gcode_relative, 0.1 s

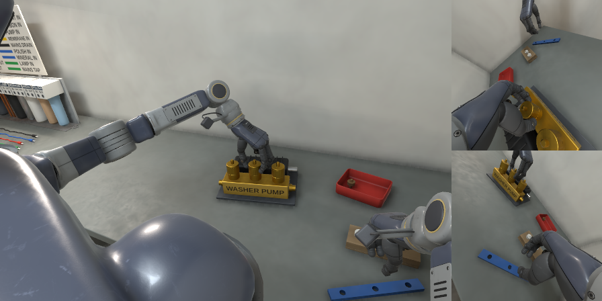R 447 -339 96, 0 0 -100, 84 54 0, 27, tips 15 26 124, 24 68 126, 6 68 125, -10 40 67, -21 39 60. L 618 27 106, -1 0 -100, -7 100 0, 35, tips 15 -22 124, 24 -71 126, 6 -71 126, -10 -40 66, -21 -39 59. Base. Camera -1 -334 594, 69 51 -51, 54 -84 -11

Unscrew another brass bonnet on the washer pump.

T1 G91 G1 X0.1 Y-0.5 Z-0.2 A0.0 B0.0 C0.0 S26.4
T2 G91 G1 X-0.2 Y-0.7 Z0.3 A-0.1 B-0.1 C-1.4 S18.7
T2 M100 (thumb) 0.6 -3.4 -1.0
T2 M100 (index) 0.0 1.9 -0.5
T2 M100 (middle) 0.2 1.8 -0.9
